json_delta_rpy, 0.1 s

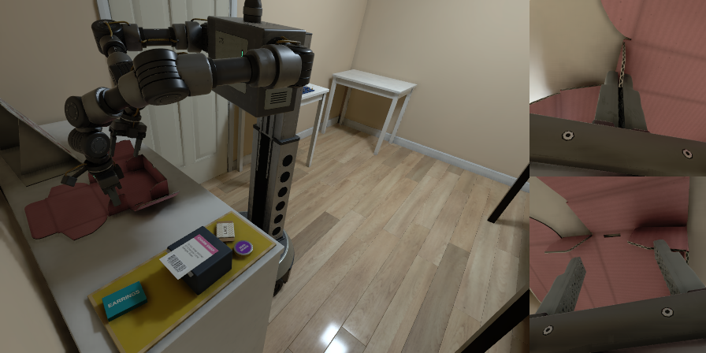R 509 -116 886, 33 4 -94, -94 -10 -34, 73. L 592 105 849, -10 -1 -100, 10 -100 0, 2. Base. Camera 639 868 1407, -53 -64 -55, -80 59 9

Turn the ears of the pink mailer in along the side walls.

{"right": {"grip": 0.68}, "left": {"position": {"x": -1.8, "y": -0.2, "z": 2.1}, "rotation": {"roll": 0.6, "pitch": -3.5, "yaw": 0.0}, "grip": 0.03}}
